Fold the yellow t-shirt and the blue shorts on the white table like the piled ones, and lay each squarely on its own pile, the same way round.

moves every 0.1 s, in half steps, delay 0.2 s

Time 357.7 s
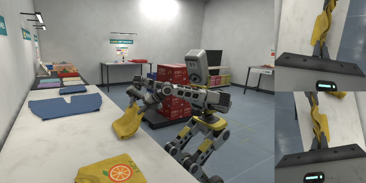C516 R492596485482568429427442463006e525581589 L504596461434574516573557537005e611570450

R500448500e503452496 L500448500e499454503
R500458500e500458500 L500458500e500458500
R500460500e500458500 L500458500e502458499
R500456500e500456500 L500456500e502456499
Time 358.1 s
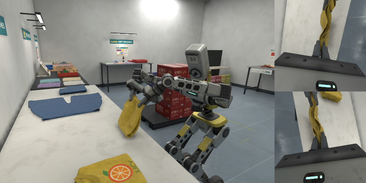C516 R492585485482568429427442463006e525571588 L504585461434574516573557537005e610560451

R501456502e500456500 L500454500e502456499
R500458500e500456500 L499456498e502456499
R500456500e500454500 L499456498e502456499
R500452500e502454499 L500454500e502454499
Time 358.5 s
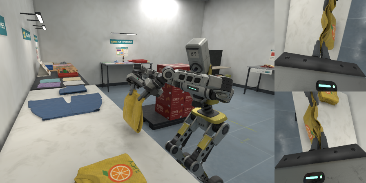C516 R492575485482568429427442463006e525562588 L504575461434574516573557537005e610551451

R500452500e502454499 L500454500e502454499
R500456500e500456500 L500456500e502454499
R500456500e500456500 L500456500e502454499
R500456500e500454500 L501454502e502454499
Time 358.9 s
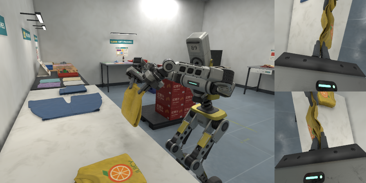C516 R492565485482568429427442463006e525552588 L504565461434574516573557537005e610541451

R500460500e501456502 L500458500e502456499
R500468500e497462504 L500470500e503460496
R500482500e499476503 L500482500e503474498
R500492500e500492500
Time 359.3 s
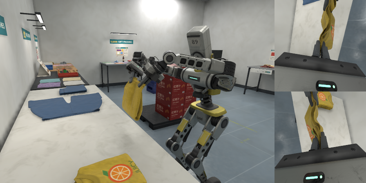C516 R492557485482568429427442463006e525542588 L504557461434574516573557537005e610531451

R500498500
hold
hold
hold
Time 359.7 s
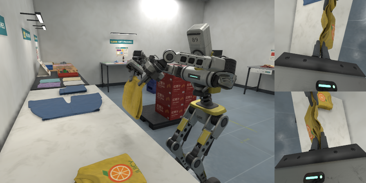C516 R492555485482568429427442463006e524539589 L504555461434574516573557537005e611528450

hold
hold
hold
hold
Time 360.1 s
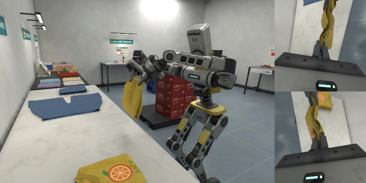C516 R492555485482568429427442463006e525539588 L504555461434574516573557537005e611528450

hold
hold
hold
hold
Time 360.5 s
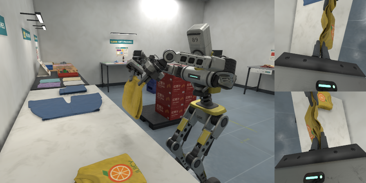C516 R492555485482568429427442463006e525539588 L504555461434574516573557537005e611528450

hold
R514500504503500496500 L515500503501500497500
R530500508503500494500 L529500507503500496500
R540500510503502494500 L539500508503500494500
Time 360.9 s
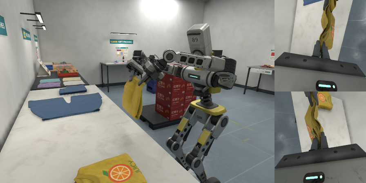C516 R492555485482568429427442463006e525539588 L504555461434574516573557537005e611528450

R543502510503502494500 L543500510505500493500
R546502513504500491500 L548502512506500490500
R552500514506500490500 L553502512506500490500
R557500516506500490500 L558500513506500490500
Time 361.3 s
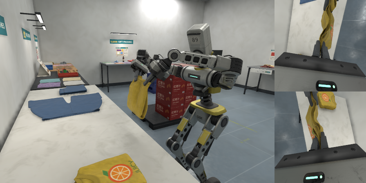C516 R499555487484571431425446462006e524538591 L511555463437576517575554538005e616527448

R562502516506500490500 L561502514506500490500
R564502516505500488500 L563502515505502488500
R566502516507500487500 L566502516505502488500
R567500517507500487500 L569500516507500487500e545494491
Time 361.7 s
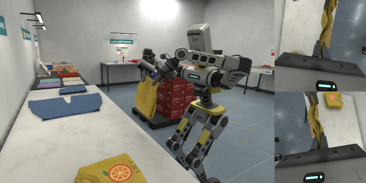C516 R513556490490575434420454460006e524536595 L525556466443580521579546540005e625526444

R570500518507500487500 L570502518507500487500
R570502518507500487500 L569502516507500487500
R570504518507500487500 L569502516507502487500
R569502516508500489500 L569502516507502487500
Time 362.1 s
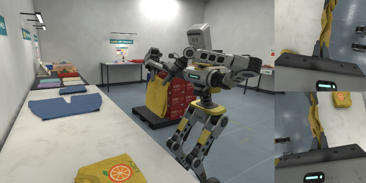C516 R528556494497578437416464459006e524534597 L540556470451584524583537542005e634526442

R567502517508500489500 L569502516507500487500
R564502516505500488500e505484502 L565502514507500487500
R562502516505500488500 L561502514505500488500
R557500516506500490500 L557502516505502488500
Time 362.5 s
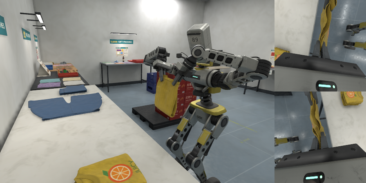C516 R543556497503581441414473458006e525532597 L555556473458586528586527543005e644528440

R556502514506500490500 L554502513506500490500e534506499
R550502511504500491500 L550502511504500491500
R545500511504500491500 L547502510504500491500
R538500511505500493500 L540502510505502493500
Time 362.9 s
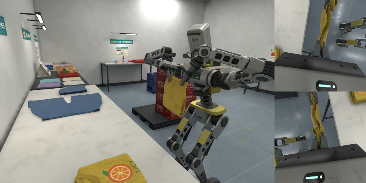C516 R555557500509582444412481457006e526529597 L567557476465588532588520544005e651530439

R533502509503500494500 L532500507503502494500
R519500505 L518500504
R505500502 L505500502
hold
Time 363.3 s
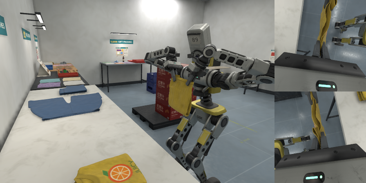C516 R563557502513583446411486457006e527528596 L575557478469589534589514543005e656532438

hold
hold
hold
hold
